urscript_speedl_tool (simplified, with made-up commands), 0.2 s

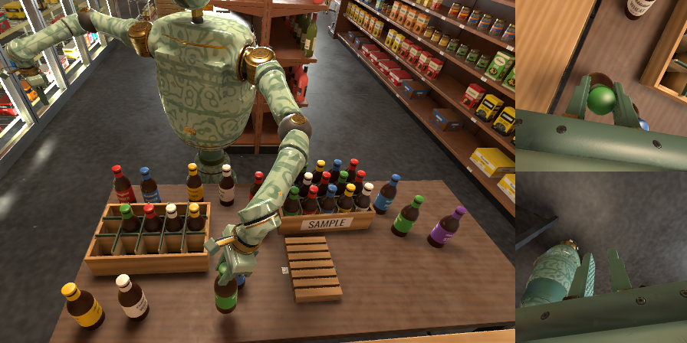R -884 637 1111, 1 100 1, -70 0 71, 20. L -47 651 348, -38 92 -12, -30 0 95, 29. Base. Camera 898, 4 66 75, 100 -6 0

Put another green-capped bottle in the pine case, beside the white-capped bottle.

right: speedl(in_tool([0.000, 0.000, 0.000, 0.00, 0.00, 0.00]), a=5)
right: rq_move(210)
left: speedl(in_tool([0.088, 0.067, -0.103, -0.29, 0.00, 0.64]), a=5)
left: rq_move(254)
set_base([0.000, 0.000, 0.00])
